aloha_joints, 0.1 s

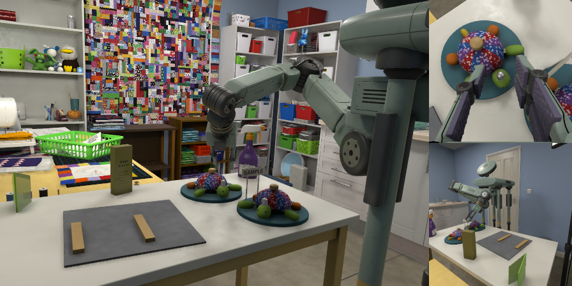R joints 19 121 -87 126 -86 107 144, 589 184 132, 49 -40 -78, -64 -77 -1, 39. Torso joints 556. Base. Camera -240 722 365, 84 -51 -18, -51 -86 5
[0.329, 2.104, -1.513, 2.206, -1.493, 1.862, 2.521, 0.32, 0.556, 0.000, 0.000, 0.000]

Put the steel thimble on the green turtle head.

[0.328, 2.109, -1.506, 2.203, -1.485, 1.867, 2.517, 0.58, 0.556, 0.000, 0.000, 0.000]
